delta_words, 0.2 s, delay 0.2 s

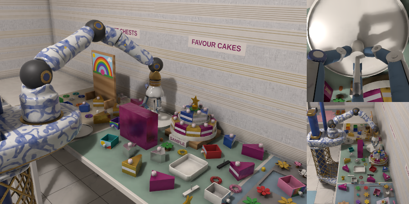R 16 554 1290, 0 100 0, 100 0 -3, 23, tips 0 -21 144, 15 11 144, -16 9 144. Base. Camera 1391, 1 36 93, 100 -2 0

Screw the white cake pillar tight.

R left 2 down 2 away 1 cw 53 close 15t500508496i490491495m511495495 B500500500
